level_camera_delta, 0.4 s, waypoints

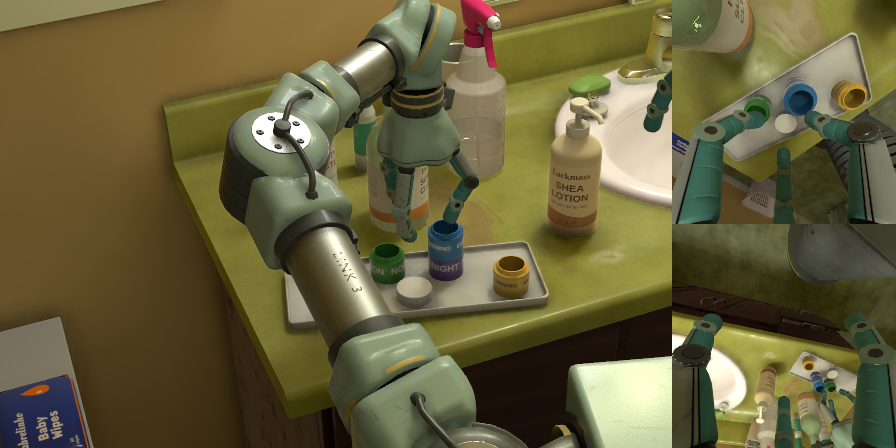R 347 597 982, 0 100 0, -100 0 -6, 142, tips 0 -82 147, 71 41 147, -71 41 147. L 56 752 1121, 0 100 0, 100 0 9, 52, tips 0 35 146, 29 -17 146, -29 -17 146. Base. Camera 853, -3 56 83, 100 6 0

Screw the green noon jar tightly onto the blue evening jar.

R500500500 L464518505500380500503t500501501i502499501m498499501 B500500500
